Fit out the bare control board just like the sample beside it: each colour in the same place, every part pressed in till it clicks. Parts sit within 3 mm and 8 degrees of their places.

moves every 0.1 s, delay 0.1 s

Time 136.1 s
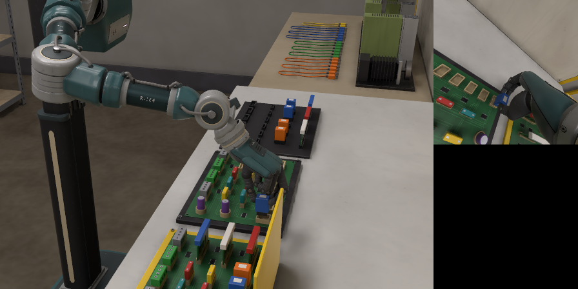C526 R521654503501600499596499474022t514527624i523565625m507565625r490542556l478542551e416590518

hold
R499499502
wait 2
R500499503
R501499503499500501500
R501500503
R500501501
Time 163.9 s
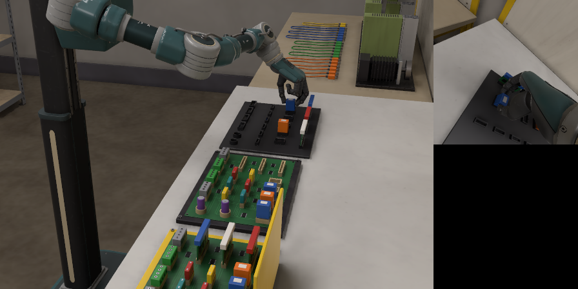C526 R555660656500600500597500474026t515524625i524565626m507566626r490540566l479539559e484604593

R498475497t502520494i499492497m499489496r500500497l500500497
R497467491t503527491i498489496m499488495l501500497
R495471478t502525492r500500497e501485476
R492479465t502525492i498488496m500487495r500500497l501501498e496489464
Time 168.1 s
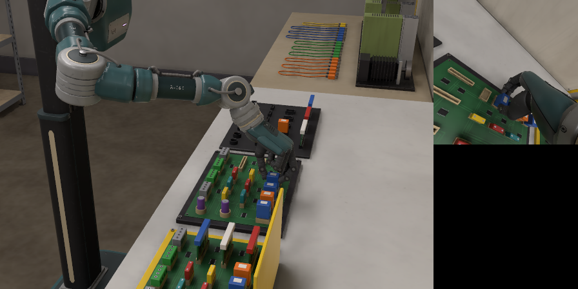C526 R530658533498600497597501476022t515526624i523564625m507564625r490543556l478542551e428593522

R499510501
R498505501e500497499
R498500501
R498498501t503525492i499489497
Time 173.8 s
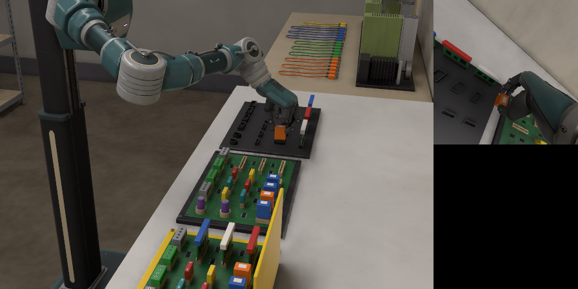C526 R540653589500600500597500474022t515526624i525562626m507564625r490541559l479540554e455598538

R490500449
R490499448r499501498l500501498
R491499448e471488482
R491499450
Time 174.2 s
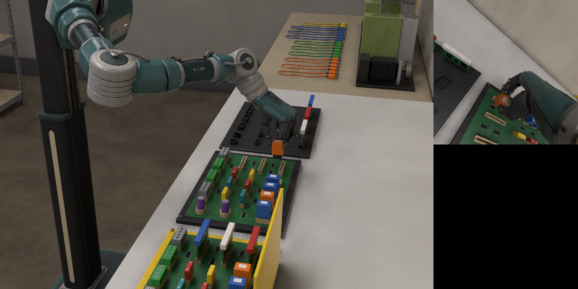C526 R535653563500600500597500474022t515526624i525562626m507564625r490542557l478541552e442596528

R492499454
R492501461
R495503474
R497505487
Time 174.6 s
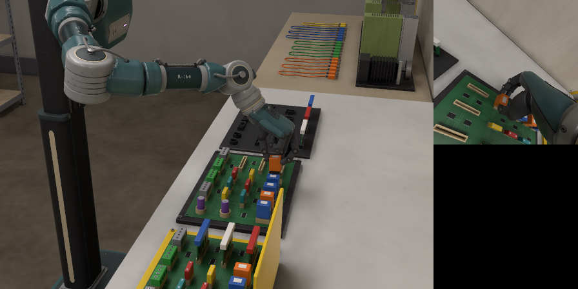C526 R532653544500600500597500474022t515526624i525562626m507564625r490542556l478542551e431592523

R499504496
Rt505526492r500501500
hold
hold
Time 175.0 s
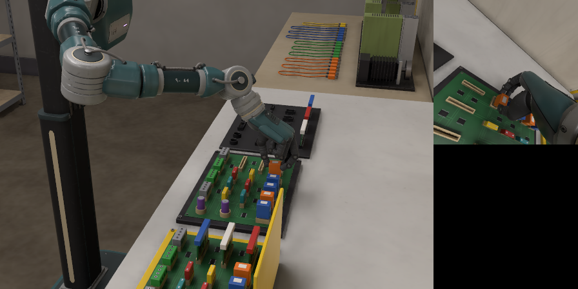C526 R532655542500600500597500474022t515525624i525562626m507563625r490542556l478542551e430592522

R500500501502503502500
R501501500504505503500
R502502501503504502500
R500502502
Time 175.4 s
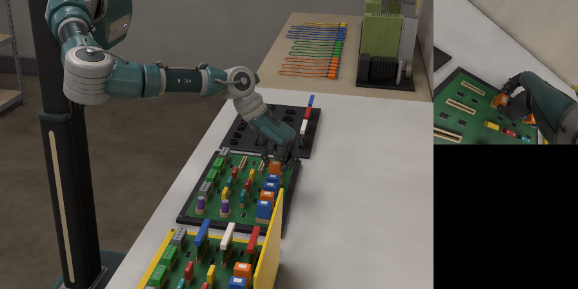C526 R532655542497600504595504470022t516525624i525562626m507563625r490543556l478542551e431592523

R499503502
R499505501
R499507501
R499510501
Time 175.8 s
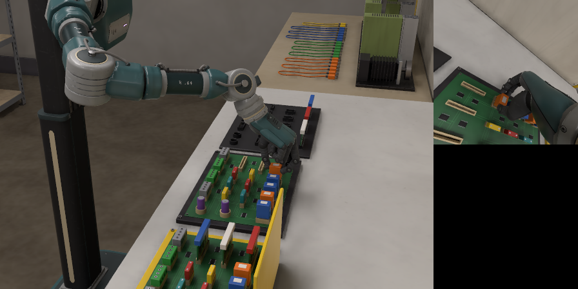C526 R532657542497600504595504469022t516525624i525562626m507563625r490543556l478542551e432593523

R499513501
R498516501500500501500
R498515500
Rt502526492m499490496
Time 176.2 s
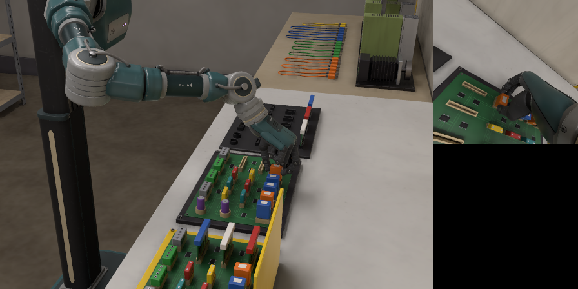C526 R533659542498600504595503470022t516525625i525562626m506563624r490543556l478542551e432594523

R497505501
R497500501
R498498501
R498497501
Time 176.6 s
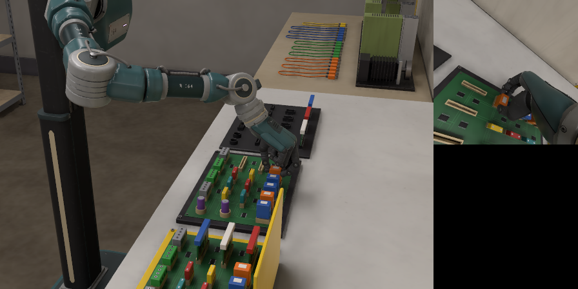C526 R533659542497600504595504470022t515525625i525561626m506562624r490543556l478542551e432594523

hold
R498497501
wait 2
R498498501t501513497i498493498m500494498
Rt500499500i500499500m500499500
R499493501i500501500m500501500
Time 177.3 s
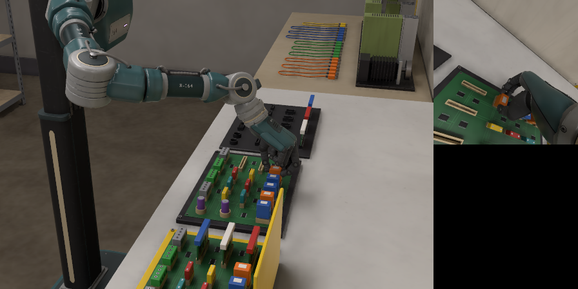C526 R533659542497600504595504470023t515525625i525562626m506563625r490543556l478542551e431594523

R499486501t500498500i500501500m500501500
R499479503i500502499m500502499e501489498
R500477506t500498500i500502500m500502500e503490499
R504484515t500494500i500511500m500508500r500498504l500499503e508496502
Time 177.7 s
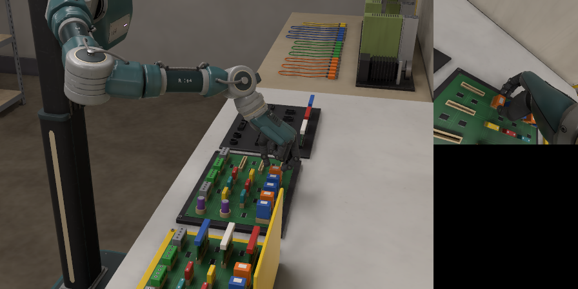C526 R532653542497600504595504469026t515523625i525564626m506565625r490543556l478542551e431592522

R509493526t500497500i499509500r500499504
R513498539r500497504l501498506
R515500549499499500500r500499505
R516500553499499499500t500501500r500499505l500500503
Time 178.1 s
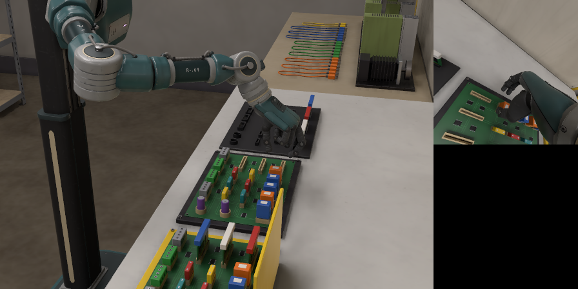C526 R536649552497600504595504469039t515519625i524573626m506572625r490541560l478540555e437591525

R517500553r500501503l500500502e533505520
R517499553499499499500i500499500r500500502l500500502
R517499554r500500502
R516499554
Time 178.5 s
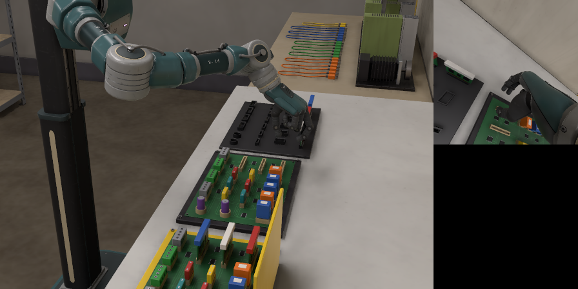C526 R544649575498600503596503471038t515520625i524574626m506573625r490540565l478540559e452594534

R517499553e532505531
R517499553499499499500e532502534
R517499553e530502536
R516500553e528504539
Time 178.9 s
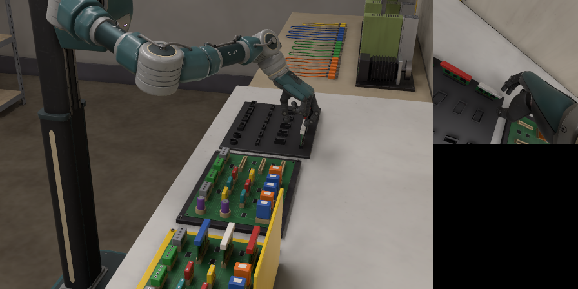C526 R551649595498600503596503471038t515520625i524573626m506573625r490540566l478539559e466596547

R516500553499499499500e527502542
R517499553e524501544
R517499553e522500547
R517500553e520500551
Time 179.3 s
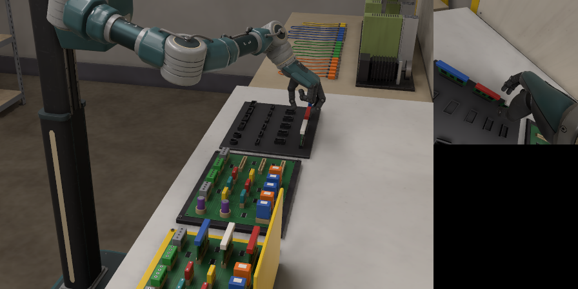C526 R559649620499600501596501473038t515520625i524573626m506573625r490540566l478539559e478597565

R516500552499499499500e517498552
R515499548e512498550
R513499542e508497546
R508501528
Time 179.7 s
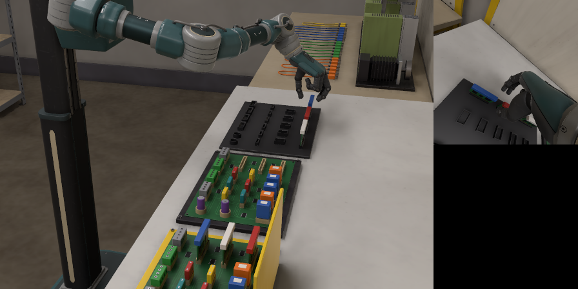C526 R567649642499600500596501474038t515520625i524573626m506573625r490540566l478539559e485596587

R503503515
R500503505500500499500
hold
hold
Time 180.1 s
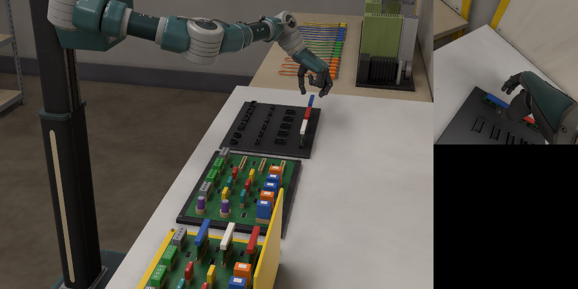C526 R570650650499600500596501474038t515520625i524573626m506573625r490540566l478539559e486596597

R499499500
hold
R499499500
R499499499
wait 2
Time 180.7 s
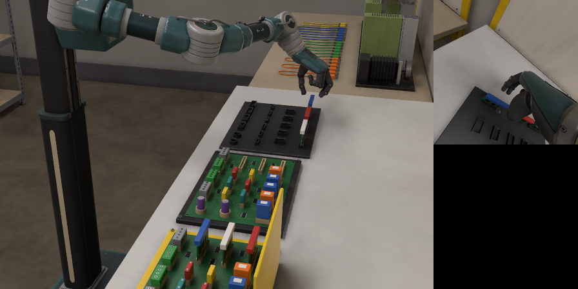C526 R570650650500600500596500474038t515520625i524573626m506573625r490540566l478539559e486596596

hold
R498506501t500506500i500494500m500496501
R497513502
R497514502t500506500i500493500m500495500
R499510501t500505500i500493500m500494500
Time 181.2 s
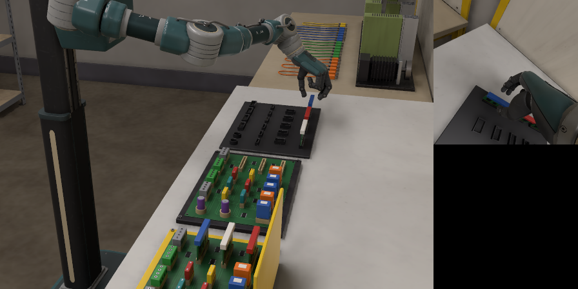C526 R569653650500600500596500474030t515524625i524569626m506570626r490540566l478539559e486598597

R499506500t500505500i500494500m500494500
Rt500505500i500493500m500494500
Rt500505500i500493500m500494500
Rt500505500i500493500m500494500
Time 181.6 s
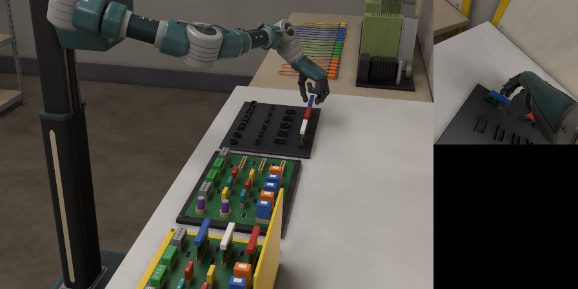C526 R569656650500600500596500474019t515529625i524562626m506564626r490540566l478539559e486599597

Rt500505500i500493500m500494500
Rt500501499i499498499m500494499
Rm500494499
R499499500t500509498i499494498m500497499
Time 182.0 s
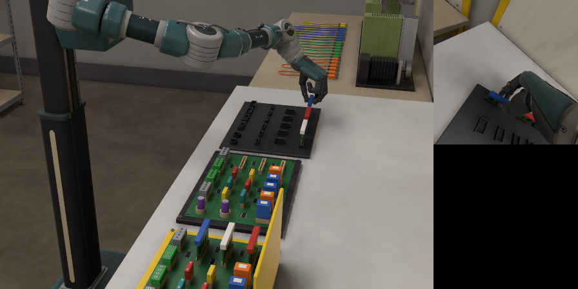C526 R569656650500600500596500474009t515532625i524556627m506557626r490540566l478539559e486599597

R499494500t501519495i498490497m500495497r500500497l501500498
R498486500t502527491i497486496m499492495
R496474498t503527490i496485495m499489494r500500497l501500497
R494465493i497485494r500500497e503484486
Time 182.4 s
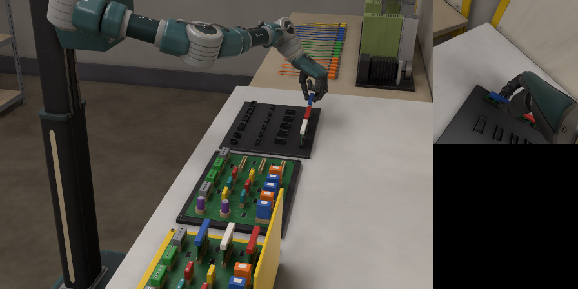C526 R569653650500600500596500474007t515534625i524555626m507556626r490540564l479540558e486598597

R487463482r500500497l500500498e501482472
R480467471r500500497l500500498
R474477462500499500500
R471488458i496487495r500501497l500501498
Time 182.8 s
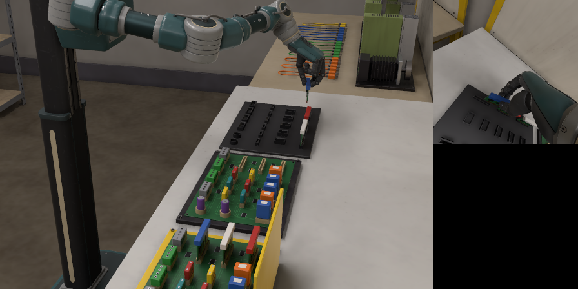C526 R564639643501600500596499474006t514533625i525553626m507556626r490540561l479540555e486592584

R470496456e482501451
R470499456r500501497l500501498e479500453
R470501456e475501454
R469501456t505527490r500501498l500501498e472502456
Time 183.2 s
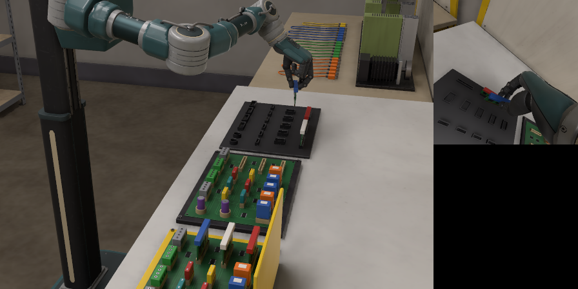C526 R552636624501600500597499474006t514533625i526553626m507556626r490541558l478541553e478592562

R469500456e469501458
R470500457499500501500e467500461
R470500457t505527489r499502499e465499464
R470501457e461496464
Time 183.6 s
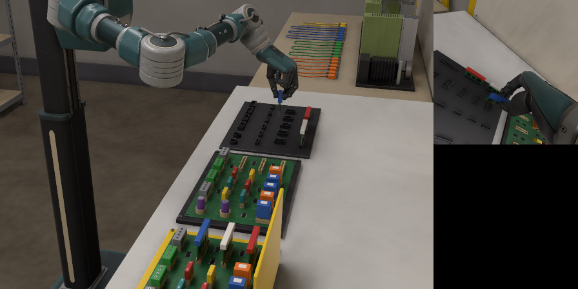C526 R539636604501600500597499474006t514533625i526553626m507556626r490542556l478542551e464592544

R471502457
R471505458
R471512459
R473519461
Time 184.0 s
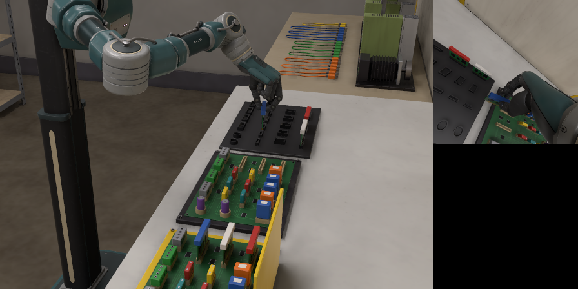C526 R526637585500600500597499474006t515534625i526553626m507556626r490543556l478542551e446591529

R476525465t506526489i495486494m498488493
R480527470
R486522481e476499492
R492514490
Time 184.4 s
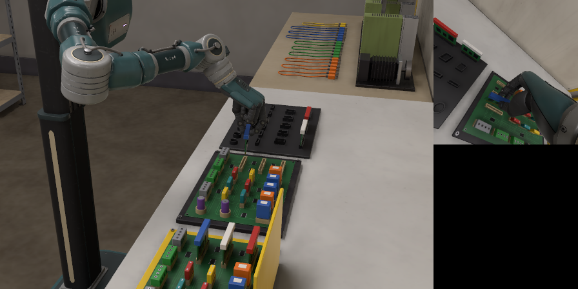C526 R516647569500600500597500475006t515533625i526553626m506556625r490543556l478542551e428592522

R497506497
hold
hold
Rm500489495
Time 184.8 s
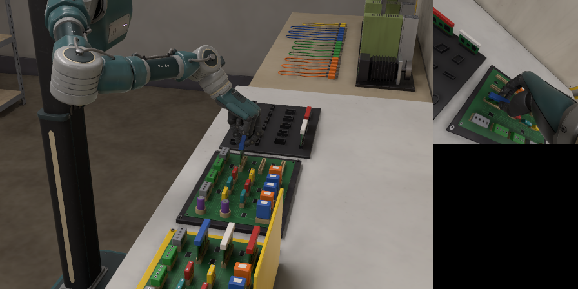C526 R514651566500600500597500475006t515533625i526553626m505555625r490543556l478542551e425592521

hold
hold
hold
R499499502
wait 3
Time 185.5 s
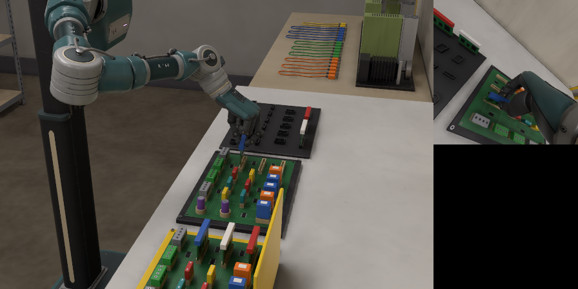C526 R514651566500600500597500474006t515533625i526553626m506556626r490543556l478542551e425592521

R500499501500503498500
R500499501501505497500i494485493
R499500501501506497500
R499500500501506497500
